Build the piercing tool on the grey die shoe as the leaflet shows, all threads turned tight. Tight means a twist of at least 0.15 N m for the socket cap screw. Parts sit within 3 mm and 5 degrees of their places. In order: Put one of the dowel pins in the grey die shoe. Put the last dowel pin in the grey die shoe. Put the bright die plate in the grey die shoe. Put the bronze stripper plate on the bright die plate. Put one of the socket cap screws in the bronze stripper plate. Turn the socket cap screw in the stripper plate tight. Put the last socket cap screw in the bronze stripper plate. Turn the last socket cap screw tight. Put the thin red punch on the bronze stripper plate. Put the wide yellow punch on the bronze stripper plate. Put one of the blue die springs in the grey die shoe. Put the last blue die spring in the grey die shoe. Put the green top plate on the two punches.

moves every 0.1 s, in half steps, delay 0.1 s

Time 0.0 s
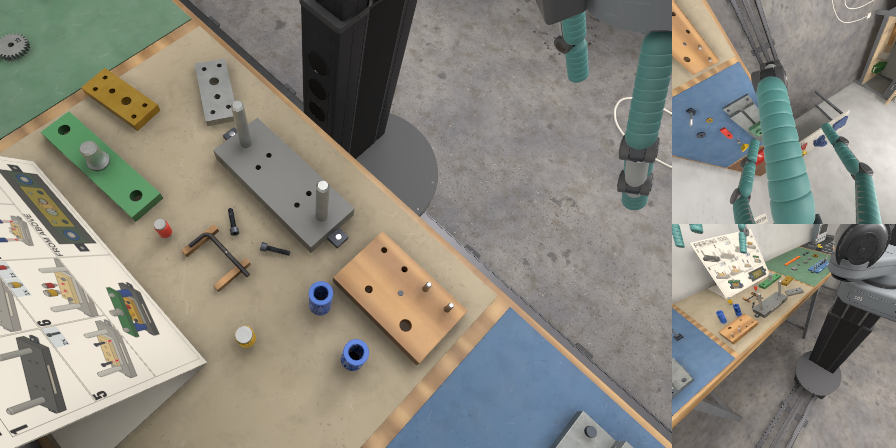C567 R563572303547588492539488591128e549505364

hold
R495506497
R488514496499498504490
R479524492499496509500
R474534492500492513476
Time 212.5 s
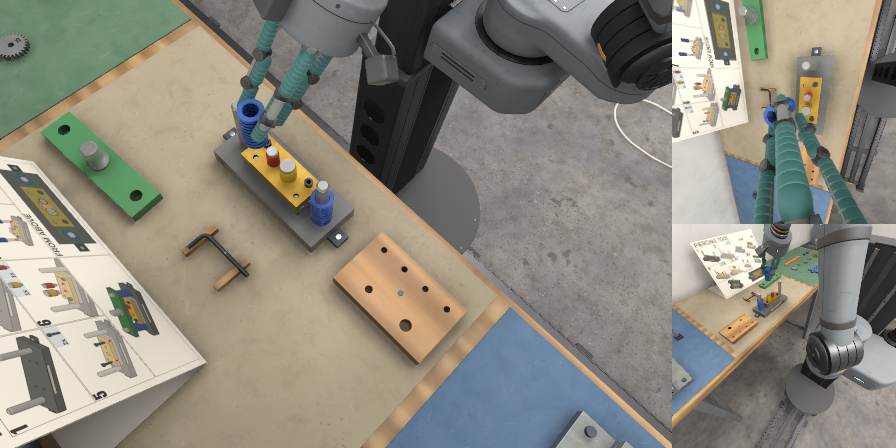C567 R481620341455587481504523597037e572550360

R466502568500502500500e467500509
R473510553500502500500e472502509
R485518530e482504508
R494522513e491502503
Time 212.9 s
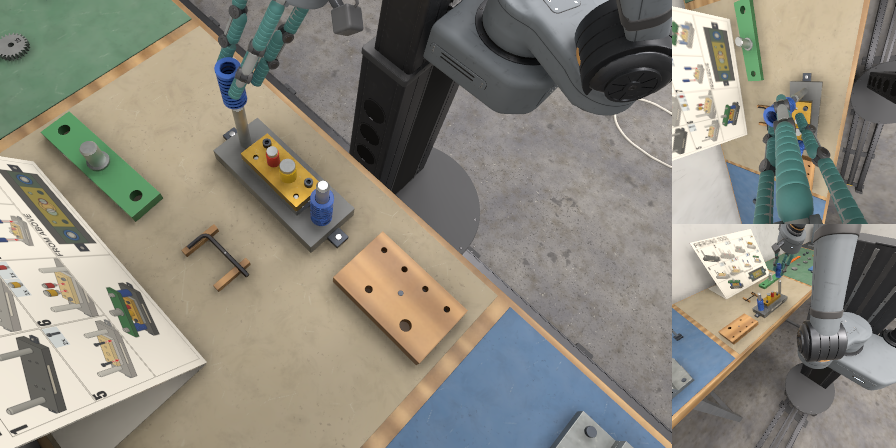C567 R475622353456588480505524597037e566550362

R499516503
hold
R503500501
hold
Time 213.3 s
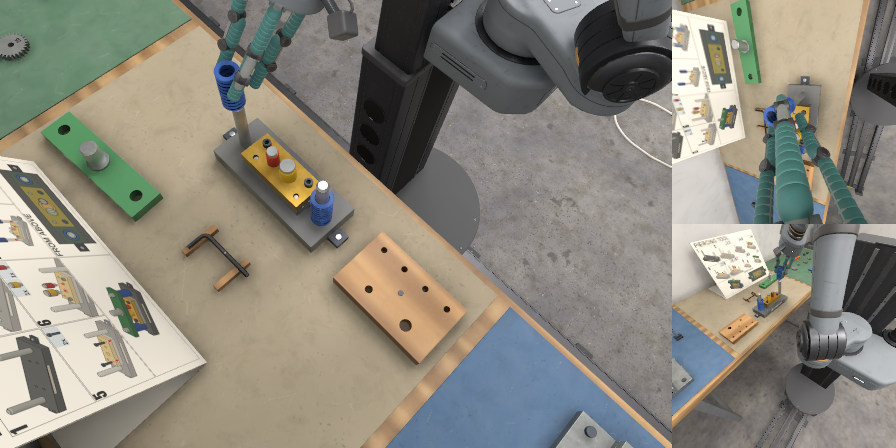C567 R475624353456588481505524597037e566550362

R500500500498500501500
R500502500
R503502501
R503504501
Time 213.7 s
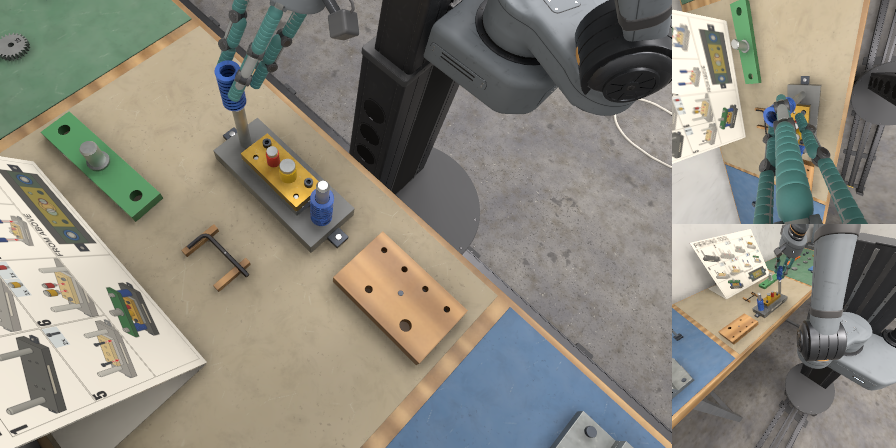C567 R475625353455587480505525597037e566550362

R503506501
R500510500
R500510500
R500512500e496496495
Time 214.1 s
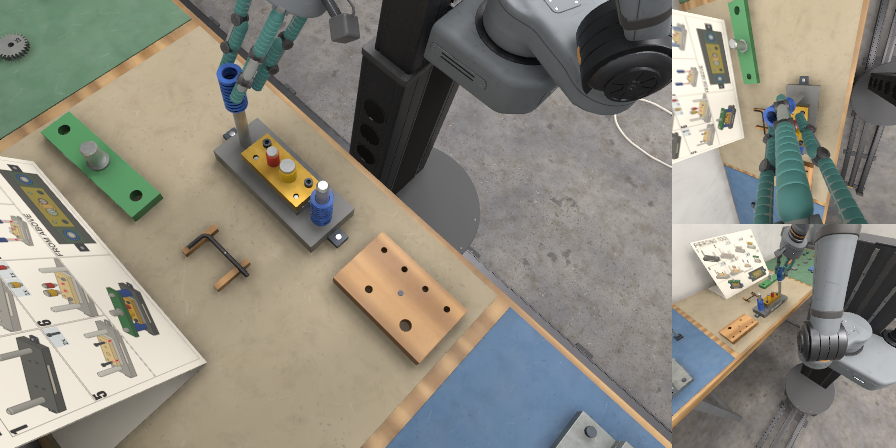C567 R475627353456587480505525597037e566551362

R500514500e494496496
R500510500
hold
hold
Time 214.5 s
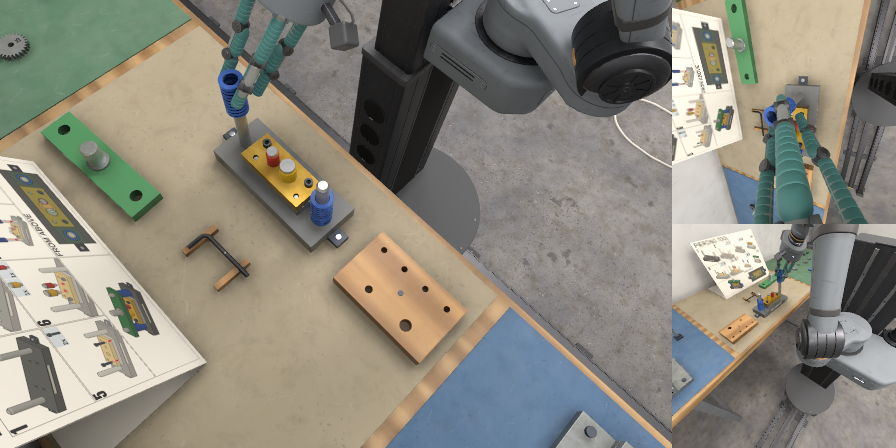C567 R476629353455587480505525597037e565550362

R500500500
R500504500
R500528500
R501552502
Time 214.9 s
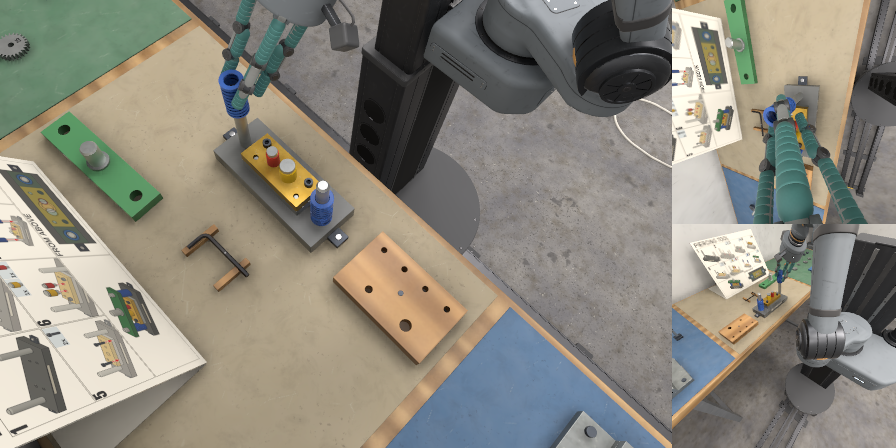C567 R476631353456587480505524597037e564551362

R501558502
R503554501e483506499
R502548499
R500542500
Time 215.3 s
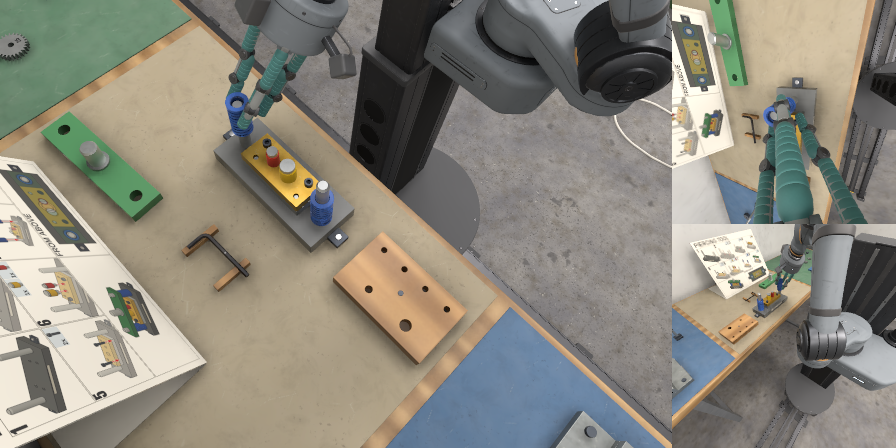C567 R476644353455587480505525597037e561553363

R500534500
R501528502
R501524502
R500520500500500500513
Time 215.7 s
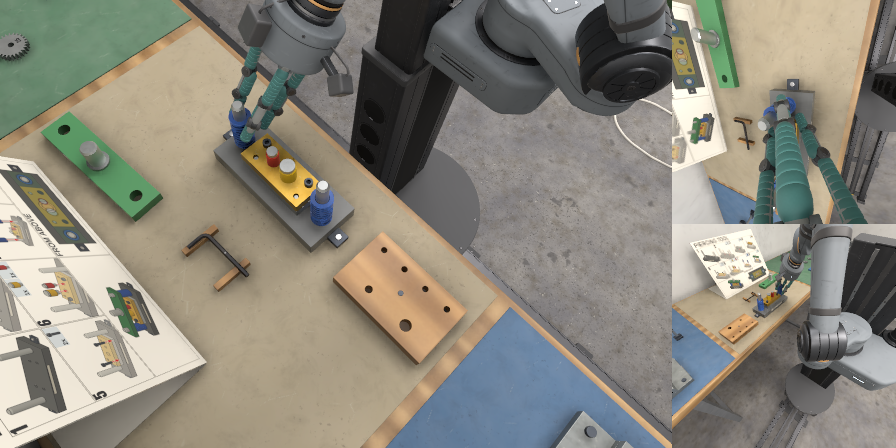C567 R476650354456587480505525597037e558555363

R500510500
hold
hold
hold
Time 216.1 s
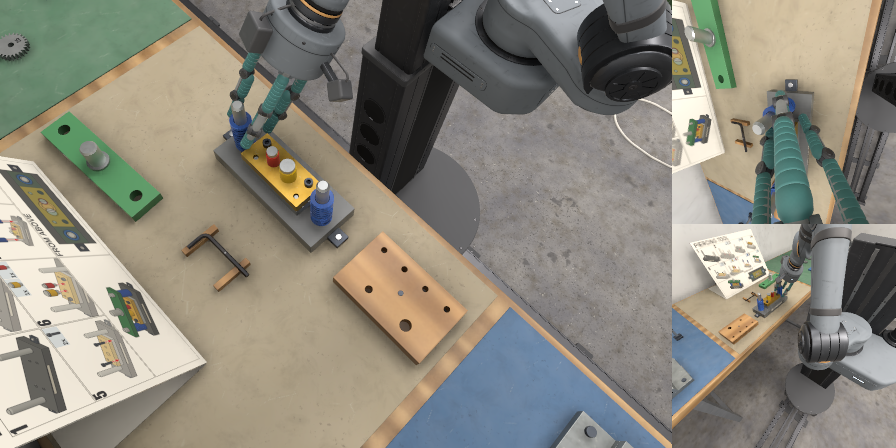C567 R476652354455587480505525597050e558556364

hold
R500480500
R500458500500502500500
R499438498501506497500
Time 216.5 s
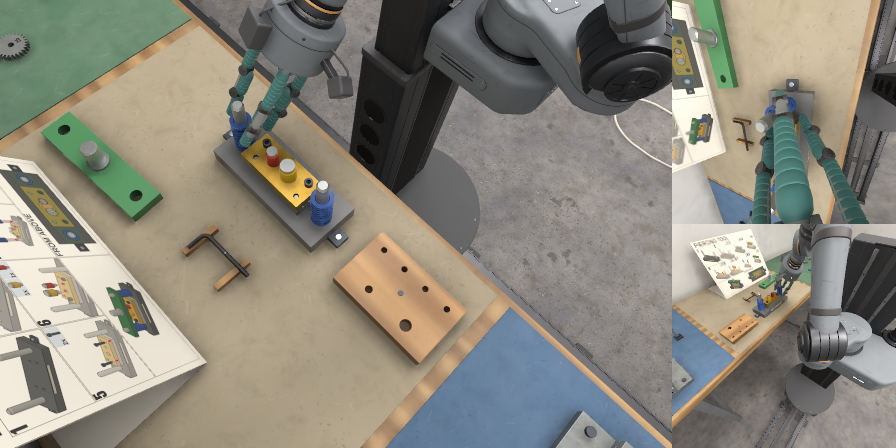C567 R476647354455587480505525597050e559554363

R494426496501510496514
R484418490500516494500
R475418483501520491527
R462432475501522491500
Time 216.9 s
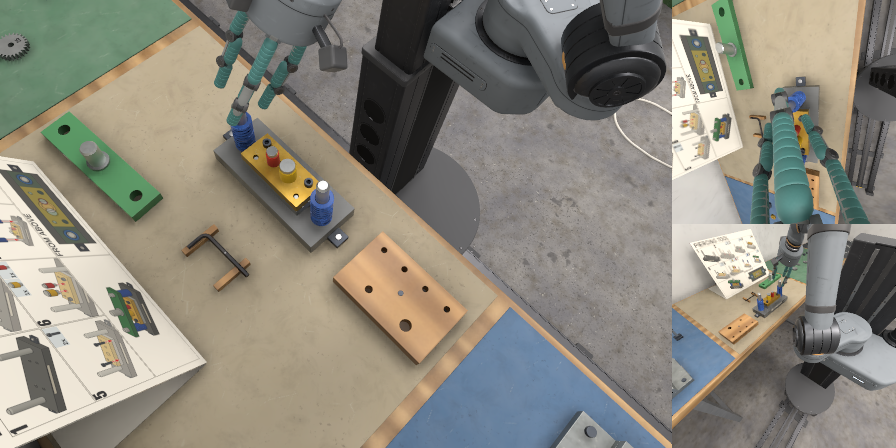C567 R473630352457589486517523596066e561549358

R451454468501520491525
R443480462500518494500
R440500459501518496509
R449516462499514498500
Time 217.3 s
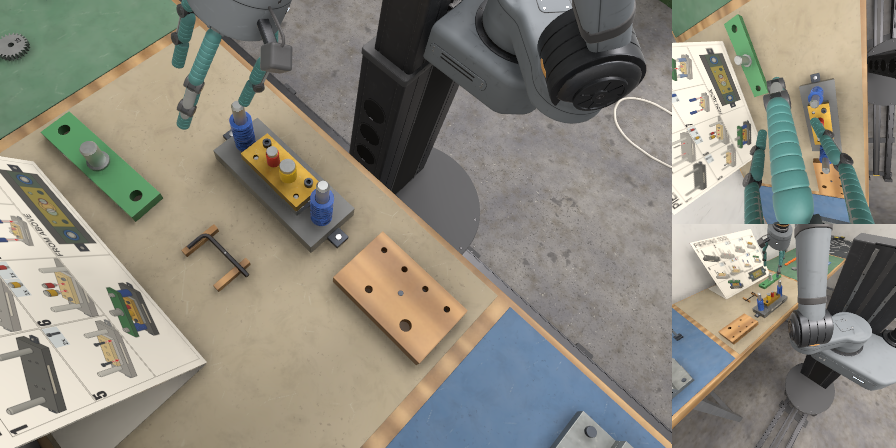C567 R461624344461592493533521592093e549552353

R463520470500508500500
R480514485
hold
hold
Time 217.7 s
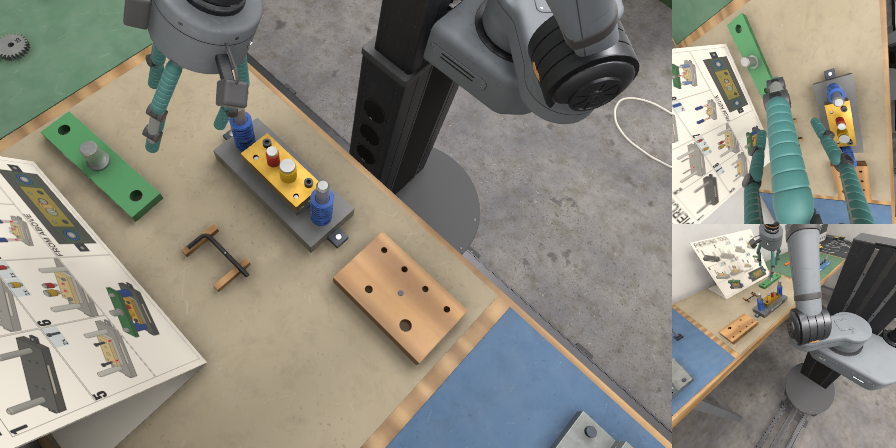C567 R456627340461592495537520591093e543555351

hold
B499500500
B490500500
B476500500
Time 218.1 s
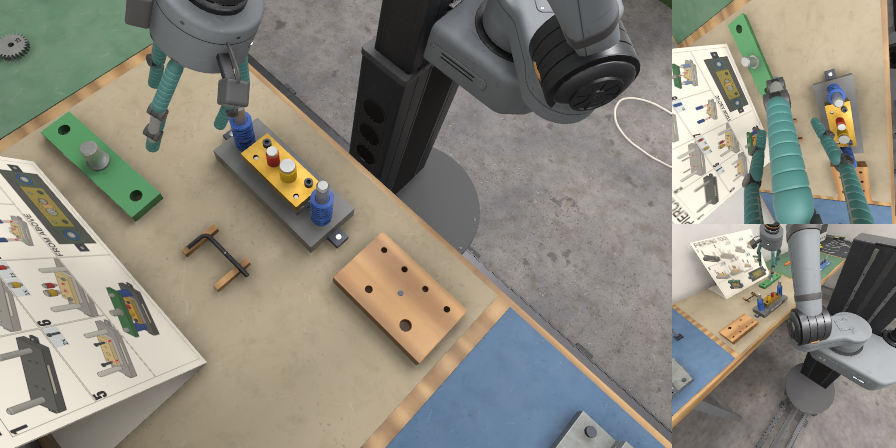C567 R456627340460592495536521591093e542555352

B461501500
B452501500
B450500500
B458501500
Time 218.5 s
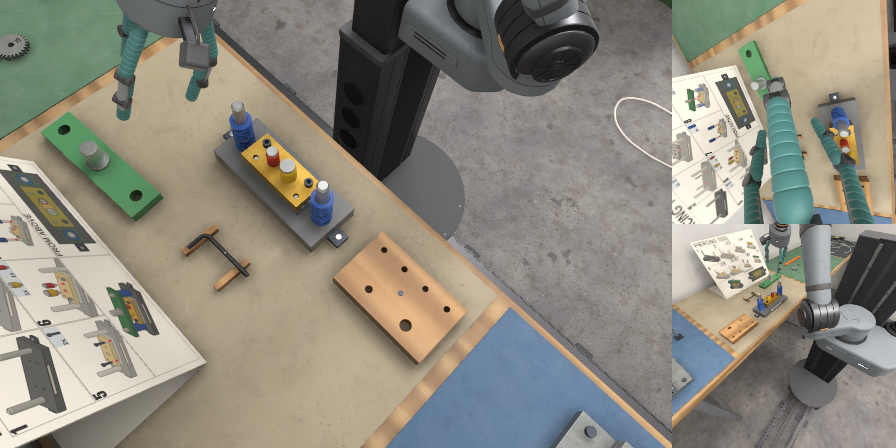C567 R442627355461592495536521591093e529555366

B472501500
B488500500
hold
hold
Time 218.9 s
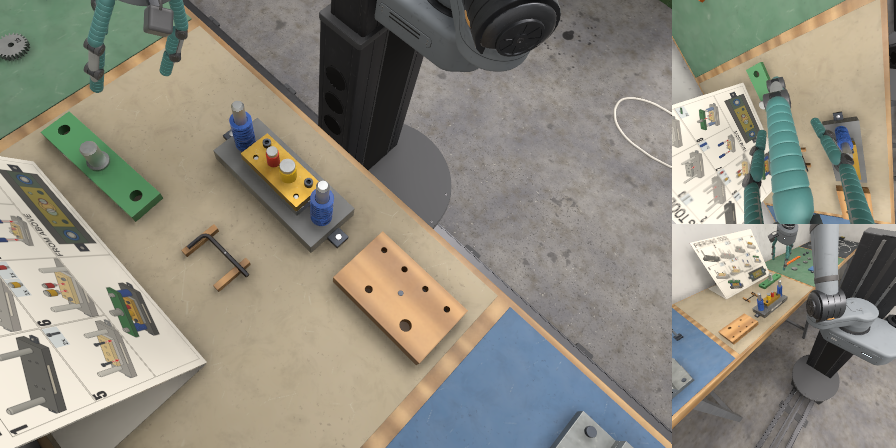C567 R437627361461592494536521591093e524555372

hold
hold
hold
hold
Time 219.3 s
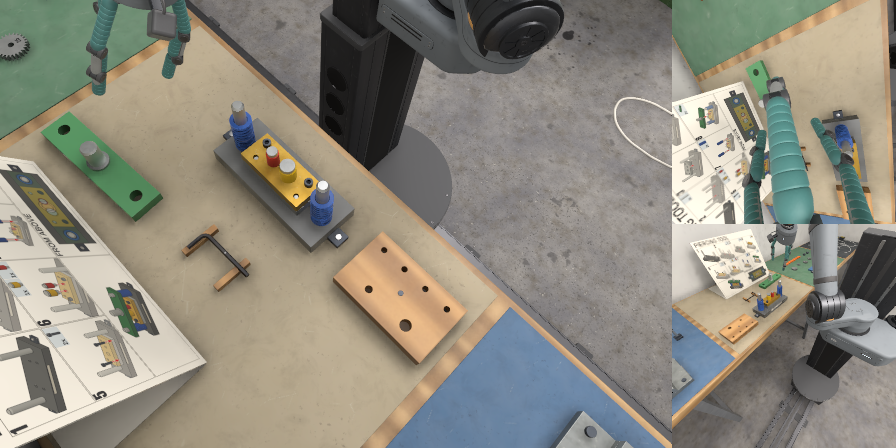C567 R437627360461592495536521591093e524555371

hold
R494504496500502494500
R486510490500504487500
R475522483499506479500
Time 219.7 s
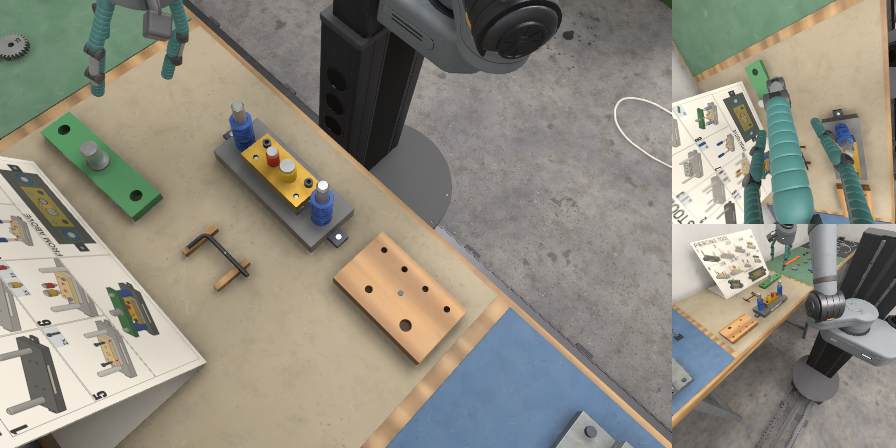C567 R436628359465593495538519590093e520556370

R472530478499510473500
R463540472498516475500
R458548468496522482500
R457550466497524486500
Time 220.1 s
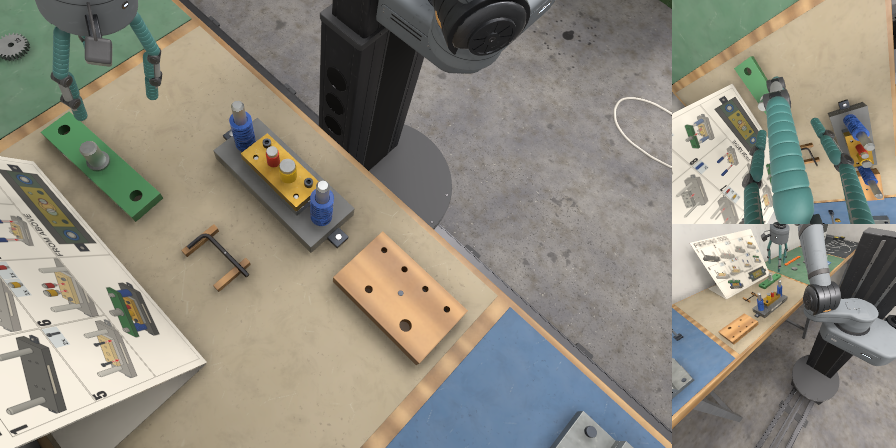C567 R428636353482598498552512585093e499566367

R458548468497522486500
R461544471499518484500
R469538477499514479500
R480532485501508483500
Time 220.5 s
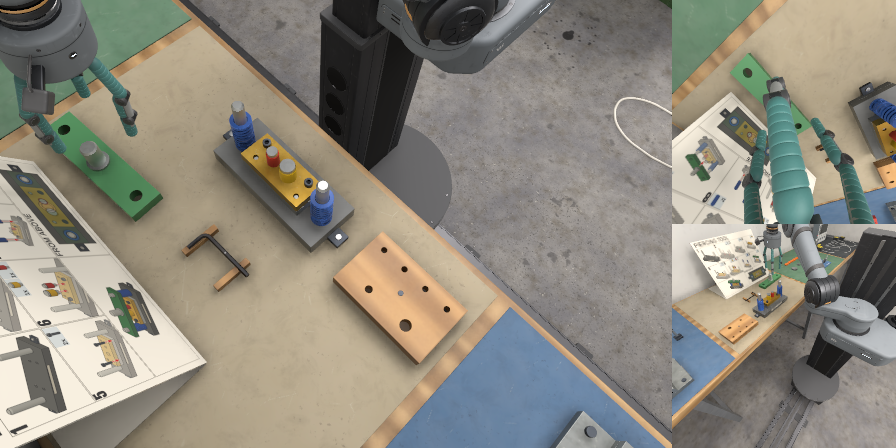C567 R420646347495600500565503576093e479578365

R489526491501502491500
R497514492499500496500
hold
hold
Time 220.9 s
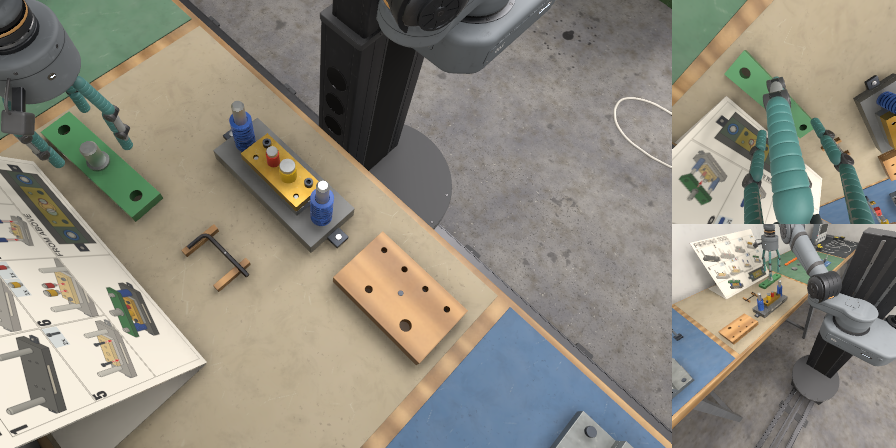C567 R419649346500600500566500575093e473583366

R500500500
hold
R502504499
R500522500
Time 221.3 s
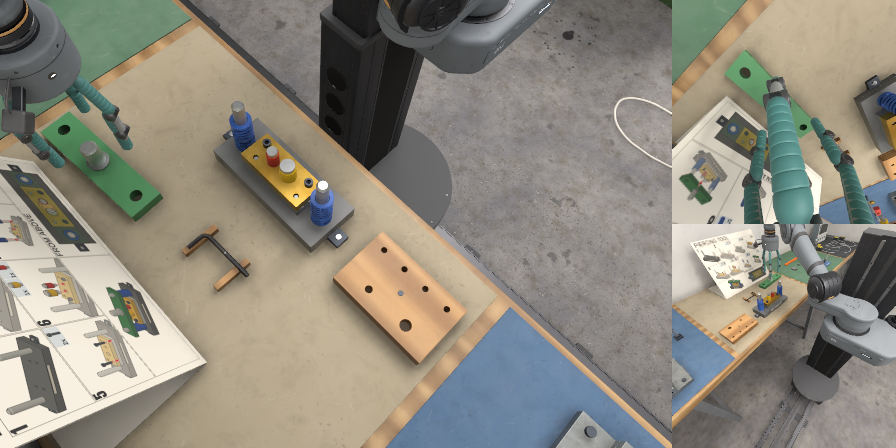C567 R419650346500600500566500575093e474583365

R500544500
R502554499
R502550499
R500540500501502502500
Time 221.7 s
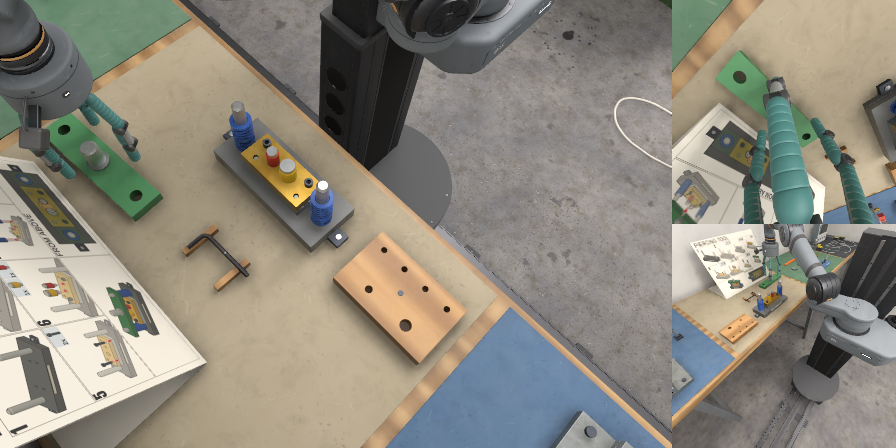C567 R419660346500600500566500575093e475587364

R498530501
R498520501
R500512500
hold
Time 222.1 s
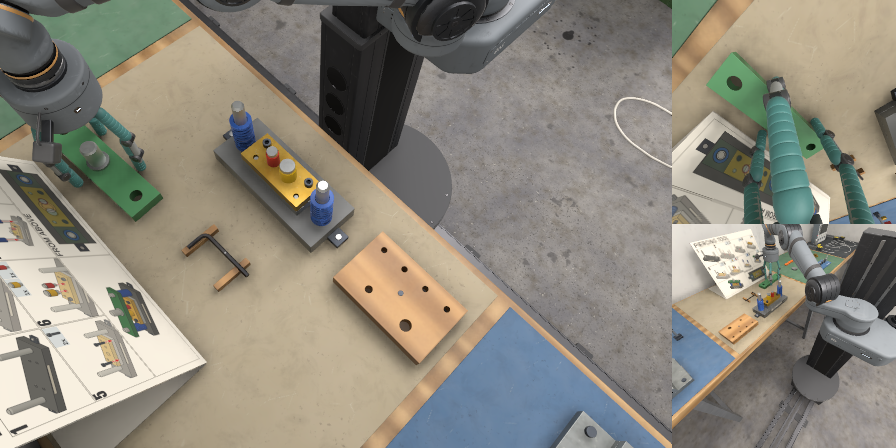C567 R419665346500600500567500575093e475589363

hold
hold
R498500501500500500460
R500500500500500500460
R500500500500500500460
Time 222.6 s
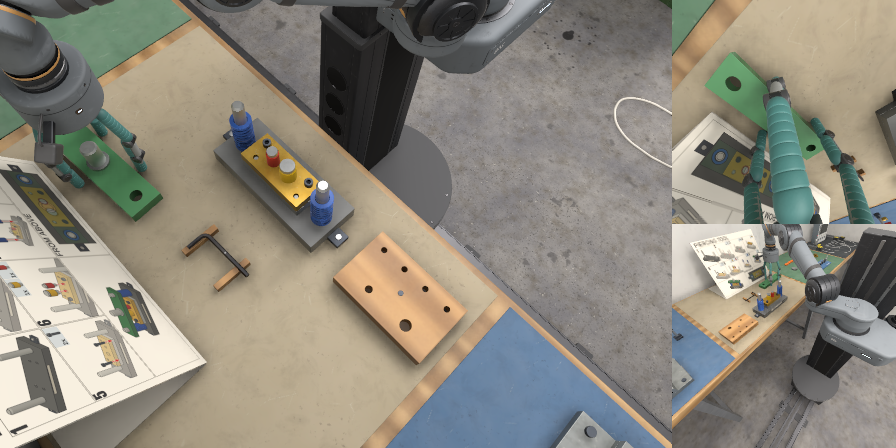C567 R419665346499600500567500575091e475589363

R500500500500500500460
R500500500500500500460
R500500500500500500490
R500500500500500500490
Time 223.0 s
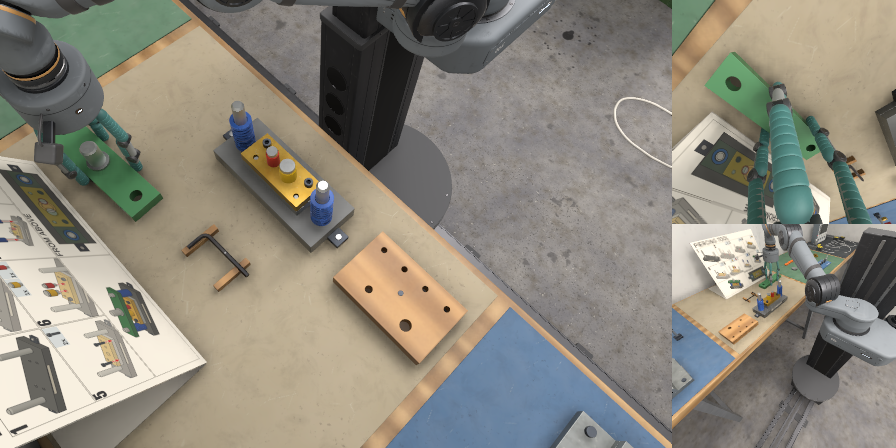C567 R419665346499600500567500575077e475589363

R500500500500500500490
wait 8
R500496500
R500492500
R500484500
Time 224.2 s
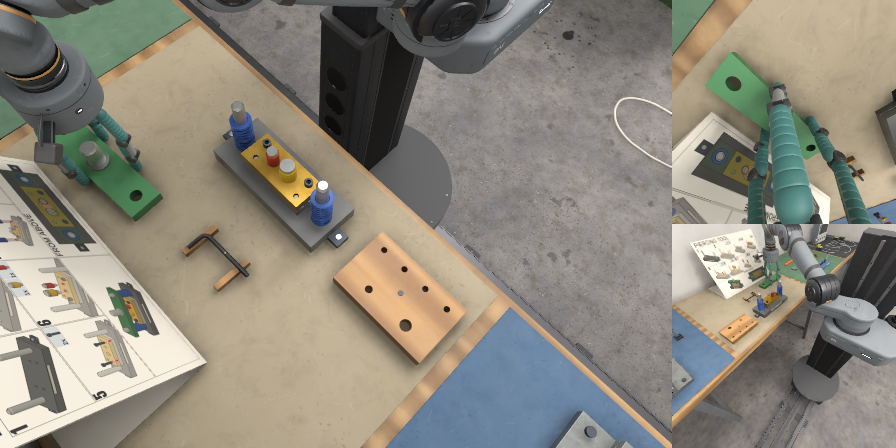C567 R419665346499600500567500575076e476589363

R500478500
R499472498
R500472500
R500478500
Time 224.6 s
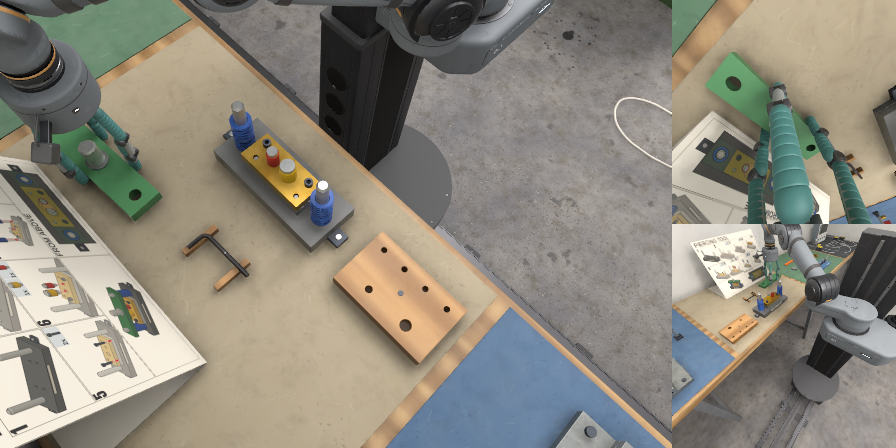C567 R419663346500600501567499575076e475588363

R501476502
hold
hold
R508484499
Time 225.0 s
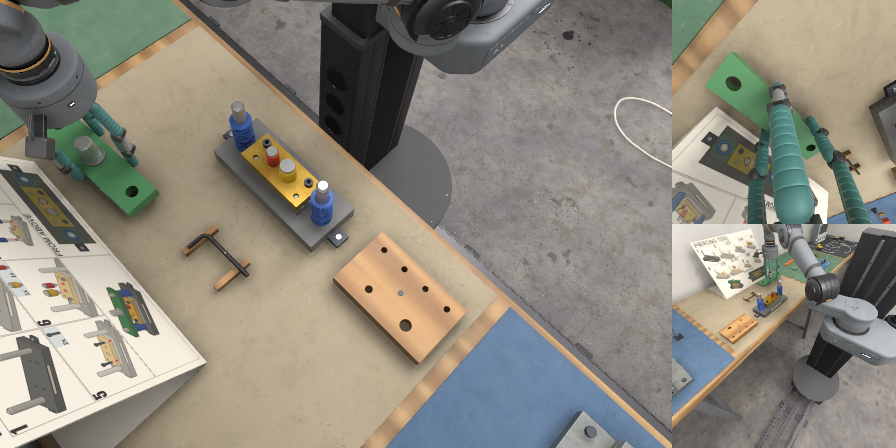C567 R419661346500600501567500575076e475587364

R514478497
R522470497
R531468498
R539464498
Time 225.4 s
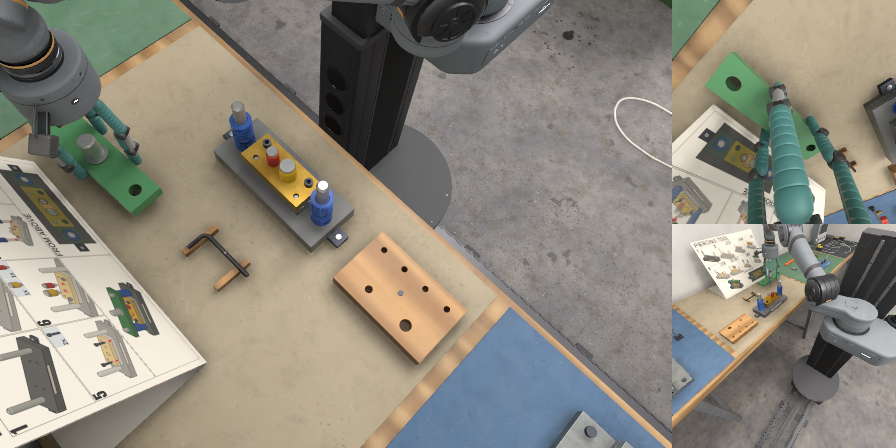C567 R422658345500600500567500575076e480583363

R545460496
R551456496498502501500
R559452495
R568448494500502500500
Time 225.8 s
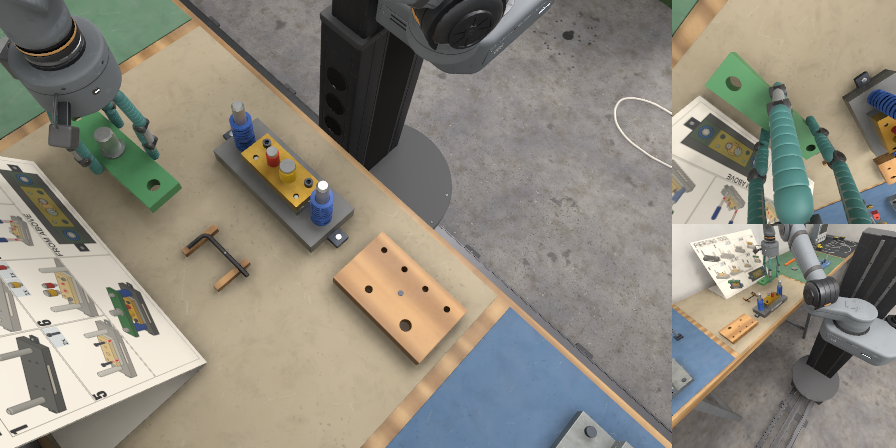C567 R432652344500600500567500574076e491574362

R573446493
R582444492500504500500
R585442491500504500500
R588442492
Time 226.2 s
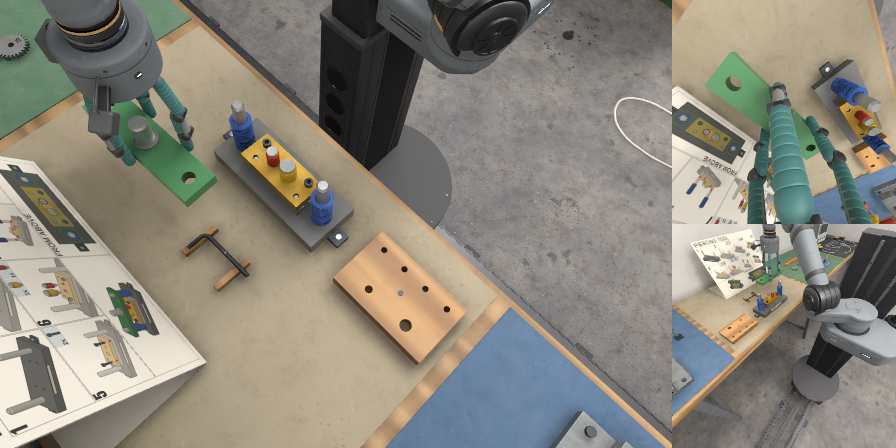C567 R448642343500600500569500573076e507564361

R588444492500502500500
R584450493500504500500
R580454493
R573460493501502497500
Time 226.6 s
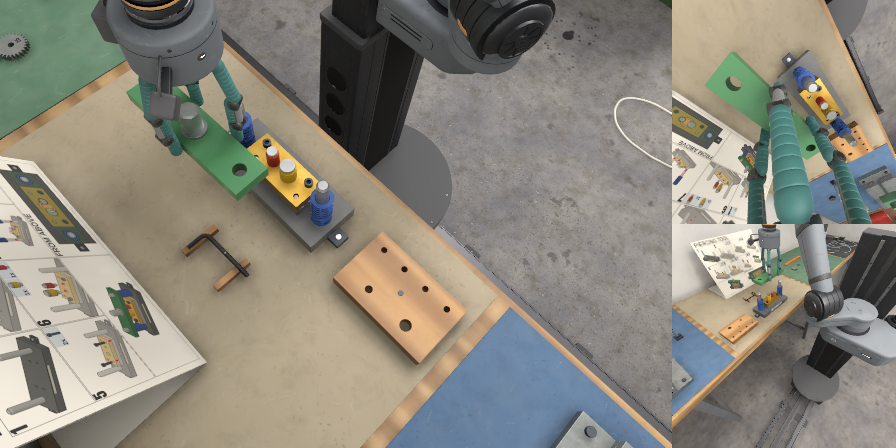C567 R467632341499600500570500571076e524556362

R567464493
R561472494500502500500
R558476496
R551484496
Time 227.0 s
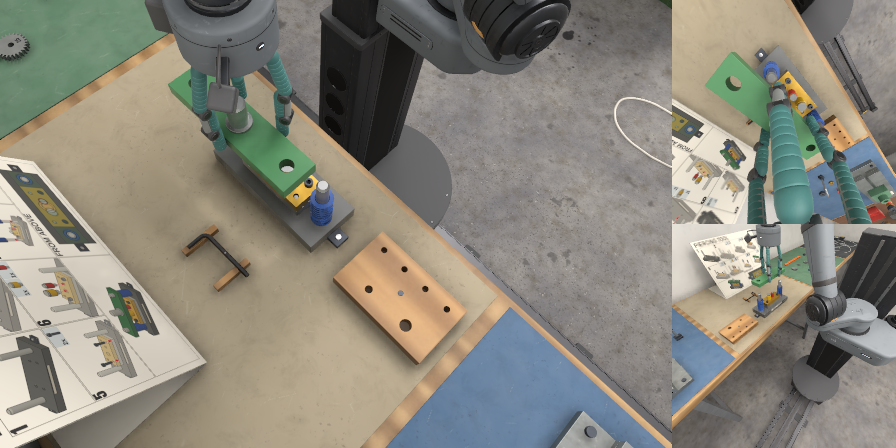C567 R481627339500600501571499570076e536551363

R543494496
R529506499499502498500
R516512499
R506510500
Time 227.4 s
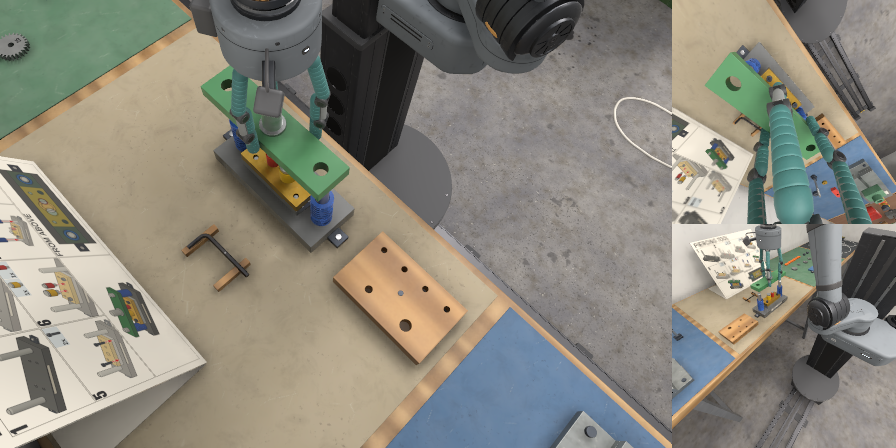C567 R489629339501600501572499570076e541550363

R503506501
R501500502
hold
R501490502499500503500
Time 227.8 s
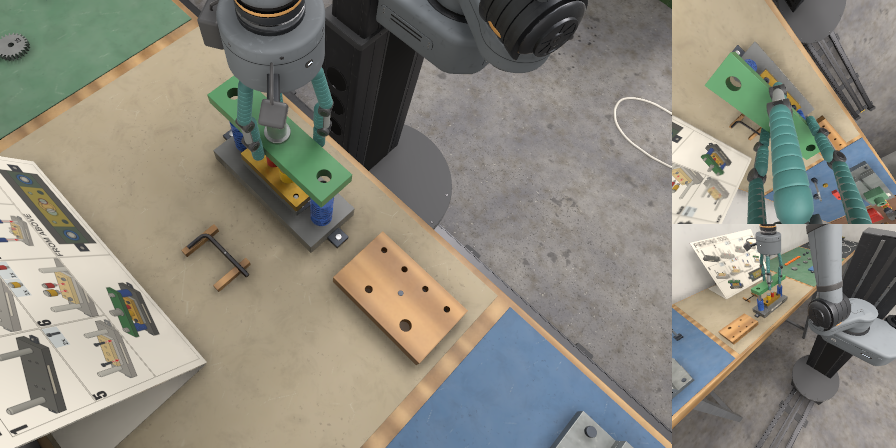C567 R490632338501600501572499570076e541551363

R503488501
R503488501
hold
hold
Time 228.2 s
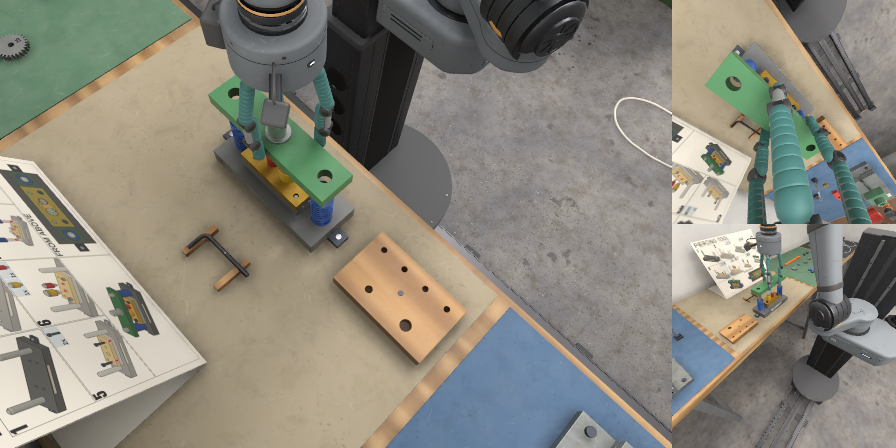C567 R490632338500600501572499570076e542551363

hold
hold
R501490502
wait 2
R499490503
R497492505
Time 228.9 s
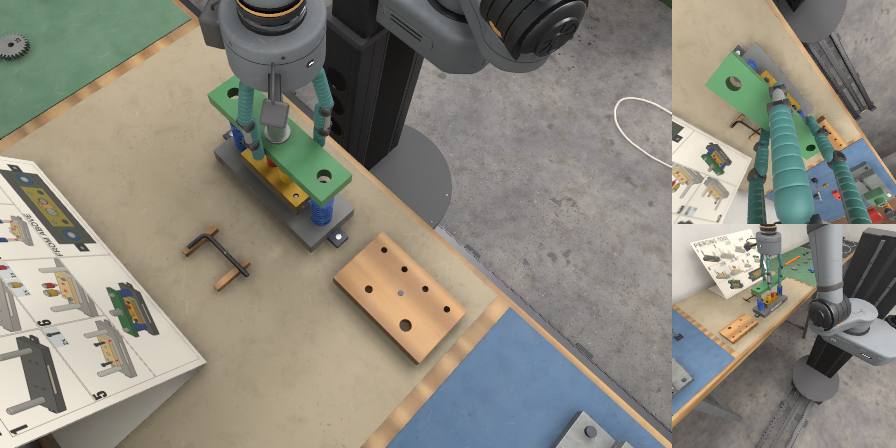C567 R490632338500600501572499570076e542551363

R497496503
R501498502
R503498501
R503500501
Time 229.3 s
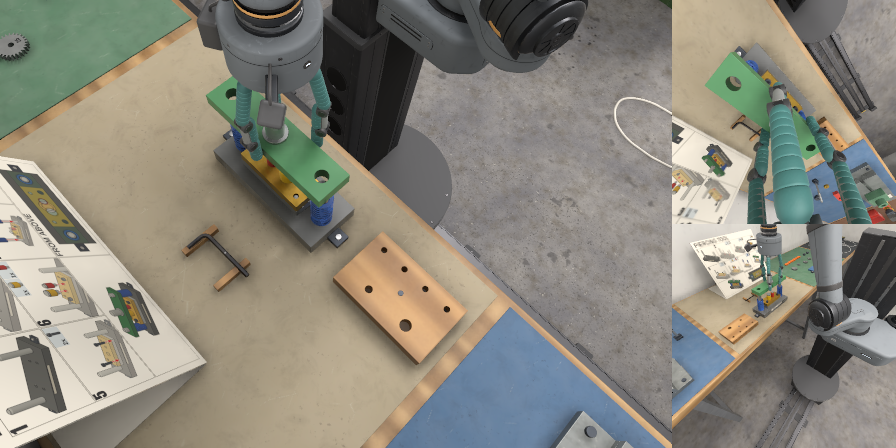C567 R489633339500600501572499570076e541551363

R501504502
R501506502
hold
R499494503
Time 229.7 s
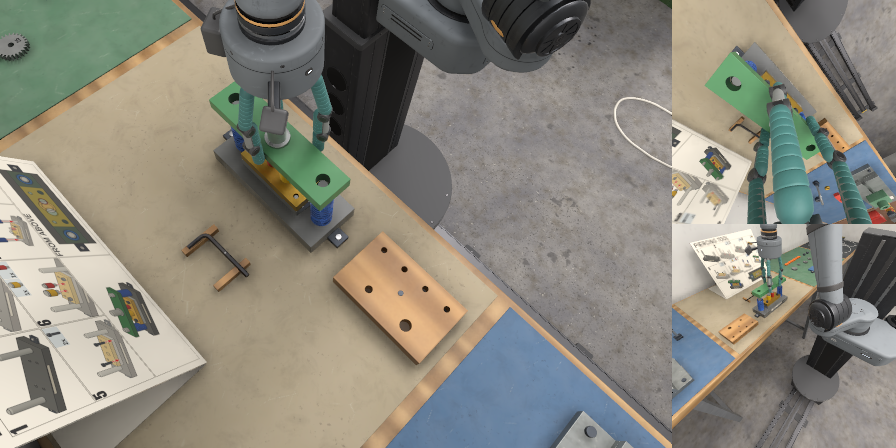C567 R489636339500600501572499570076e541551363

hold
hold
R499500503
R499512503
